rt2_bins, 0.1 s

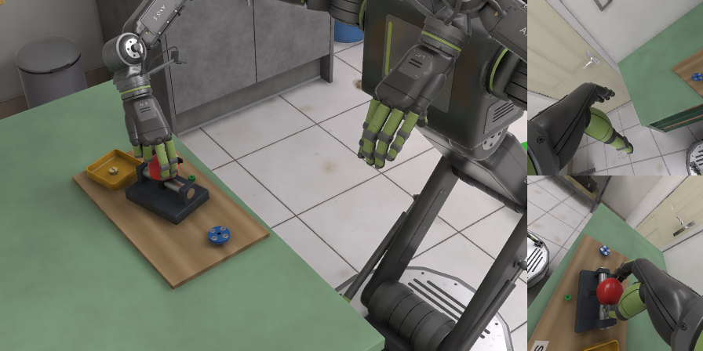R 499 -281 925, 0 0 -100, 27 96 0, 52, tips 15 13 125, 24 80 126, 6 80 126, -10 43 56, -22 42 51. L 378 189 1184, 0 0 -100, -100 0 0, 96, tips 15 12 123, 21 -106 124, 4 -106 125, -13 -107 122, -28 -104 102. Base. Camera 1082 762 1847, -48 -60 -63, -76 65 -3

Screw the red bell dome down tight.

0 128 128 129 128 128 130 107 128 126 128 128 130 128 128 130 128 128 128 128 128 128 128 128 128 128 128 128 128 0 128 128 128 128 128 128 128 128 128 128 128 128 128 128 128 128 128 128
